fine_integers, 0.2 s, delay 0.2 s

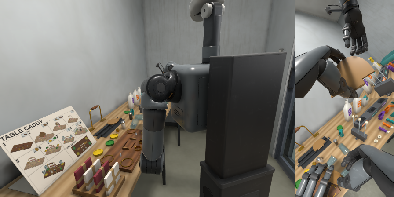R 582 80 290, -35 62 -70, 88 -4 -48, 29, tips 17 24 123, 26 70 125, 6 70 124, -15 70 121. L 556 142 240, 87 -4 -49, -49 13 -86, 85, tips 16 3 124, 28 -98 124, 6 -97 124, -17 -91 121. Base. Camera -465 385 545, 94 -23 -27, -25 -97 -6
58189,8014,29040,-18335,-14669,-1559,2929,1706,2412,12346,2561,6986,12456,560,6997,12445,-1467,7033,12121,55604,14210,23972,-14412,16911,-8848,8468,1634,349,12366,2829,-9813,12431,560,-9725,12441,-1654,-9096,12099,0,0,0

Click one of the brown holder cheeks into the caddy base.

57268,9703,27167,-18195,-14622,-1673,2933,1712,2381,12350,2556,7035,12470,560,7042,12421,-1502,7023,12125,55597,14218,23994,-14413,16909,-8851,6972,2034,-2551,12466,2629,-7901,12609,560,-8836,12443,-1614,-9157,12100,2,0,0
